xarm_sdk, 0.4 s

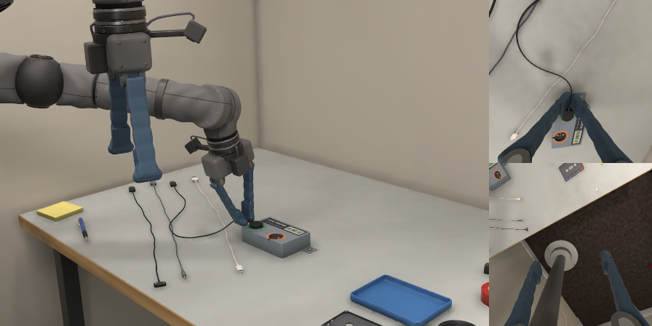R 419 -257 311, 0 0 -100, -7 -100 0, 124. L 746 86 40, 23 6 -97, 95 22 24, 2. Camera 172 -1068 557, 43 85 -30, 89 -46 -4
right.set_servo_cartesian([418.8, -256.9, 310.9, -179.9, 0.0, -4.3])
right.set_gripper_position(850)
left.set_servo_cartesian([745.7, 86.1, 39.6, 166.1, -0.1, 103.1])
left.set_gripper_position(12)

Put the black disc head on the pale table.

left.set_servo_cartesian([741.1, 82.3, 61.0, 166.1, -0.1, 103.1])
left.set_gripper_position(0)
